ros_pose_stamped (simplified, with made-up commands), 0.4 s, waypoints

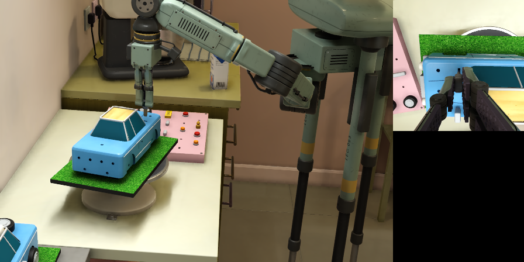R 734 155 1103, 0 -1 -100, 53 85 0, 9. Base. Camera 1088 1668 1662, -29 -88 -38, -96 29 5
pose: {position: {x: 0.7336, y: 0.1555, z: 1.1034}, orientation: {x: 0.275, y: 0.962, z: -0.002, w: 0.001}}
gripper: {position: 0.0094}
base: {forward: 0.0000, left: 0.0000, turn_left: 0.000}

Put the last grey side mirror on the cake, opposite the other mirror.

pose: {position: {x: 0.7343, y: 0.1565, z: 1.1011}, orientation: {x: 0.283, y: 0.959, z: 0.001, w: 0.000}}
gripper: {position: 0.0005}
